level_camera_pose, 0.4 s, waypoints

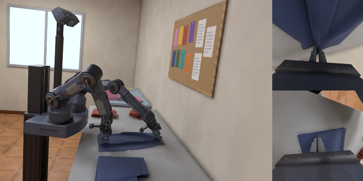R -165 591 1412, -15 86 48, -24 -50 83, 3. L 228 596 1606, 46 77 45, -25 -38 89, 7. Base. Camera 642, 2 16 99, 100 -10 0
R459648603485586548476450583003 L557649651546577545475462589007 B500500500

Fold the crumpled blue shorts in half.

R459650602486587548476450583000 L557650651546577545475463589004
